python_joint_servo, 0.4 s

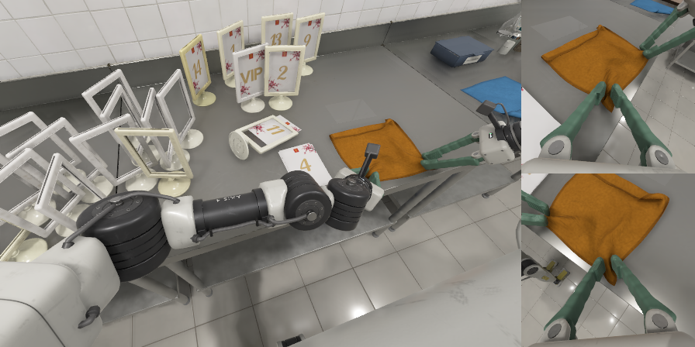R joints -22 73 51 101 -65 15 45, 438 -599 20, 42 39 -82, 69 -73 0, 14. L joints 90 -21 -96 77 -15 -46 -101, 447 -407 20, 42 -74 -53, -87 -50 0, 11. Torso joints 396. Camera 204 -22 515, 56 -18 -81, -31 -95 0
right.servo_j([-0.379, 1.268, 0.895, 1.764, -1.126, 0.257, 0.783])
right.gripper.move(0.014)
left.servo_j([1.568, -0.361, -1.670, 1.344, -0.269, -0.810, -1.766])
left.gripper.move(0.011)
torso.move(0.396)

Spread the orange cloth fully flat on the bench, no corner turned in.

right.servo_j([-0.376, 1.266, 0.882, 1.778, -1.115, 0.247, 0.795])
right.gripper.move(0.006)
left.servo_j([1.566, -0.373, -1.679, 1.319, -0.260, -0.798, -1.769])
left.gripper.move(0.005)
